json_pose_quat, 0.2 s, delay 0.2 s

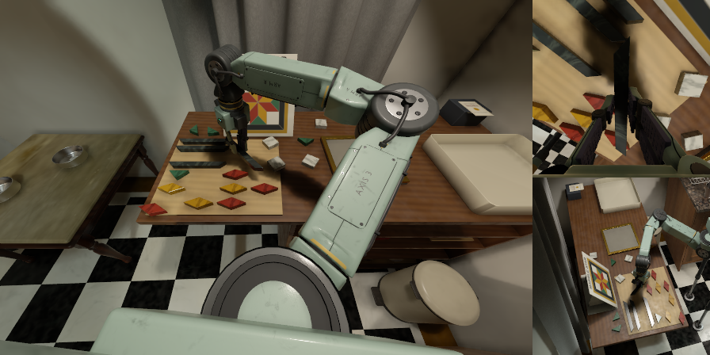R 671 147 894, 0 1 -100, 71 -70 0, 21. Base. Camera 231 7 1303, 61 6 -79, 10 -100 0
{"arm": {"position": [0.671, 0.147, 0.894], "rotation": [0.002, -0.922, -0.387, -0.003], "gripper": 0.021}, "base": [0.000, 0.000, 0.000]}

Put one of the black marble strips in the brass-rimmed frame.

{"arm": {"position": [0.665, 0.030, 0.894], "rotation": [0.001, -0.992, -0.130, -0.002], "gripper": 0.000}}
